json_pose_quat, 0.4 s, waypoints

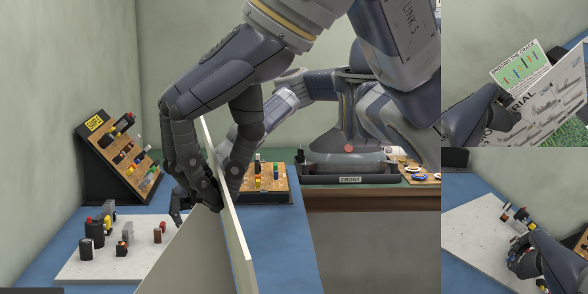R 494 -40 47, 8 1 -100, 97 24 8, 4, tips 16 38 124, 24 58 125, 6 55 125, -10 40 62, -21 39 57. L 170 716 377, -3 -10 -99, -97 -24 6, 0, tips 15 -39 124, 20 -52 125, 5 -50 124, -12 -48 121, -28 -50 109. Base. Camera 7 1209 531, 30 -93 -22, -95 -30 -3
{"right": {"position": [0.494, -0.040, 0.047], "rotation": [0.028, 0.614, 0.788, 0.030], "gripper": 0.004, "thumb": [0.016, 0.038, 0.124], "index": [0.024, 0.058, 0.125], "middle": [0.006, 0.055, 0.125], "ring": [-0.010, 0.040, 0.062], "little": [-0.021, 0.039, 0.057]}, "left": {"position": [0.170, 0.716, 0.377], "rotation": [0.049, 0.786, -0.616, 0.017], "gripper": 0.000, "thumb": [0.015, -0.039, 0.124], "index": [0.020, -0.052, 0.125], "middle": [0.005, -0.050, 0.124], "ring": [-0.012, -0.048, 0.121], "little": [-0.028, -0.050, 0.109]}, "base": [0.000, 0.000, 0.000]}

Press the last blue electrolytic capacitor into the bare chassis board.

{"right": {"position": [0.487, -0.119, 0.087], "rotation": [0.027, 0.613, 0.789, 0.031], "gripper": 0.000, "thumb": [0.016, 0.049, 0.121], "index": [0.023, 0.051, 0.123], "middle": [0.005, 0.050, 0.123], "ring": [-0.010, 0.040, 0.059], "little": [-0.021, 0.039, 0.054]}, "left": {"position": [0.170, 0.715, 0.378], "thumb": [0.018, -0.073, 0.105], "index": [0.019, -0.028, 0.111], "middle": [0.005, -0.041, 0.119], "ring": [-0.012, -0.044, 0.120]}}
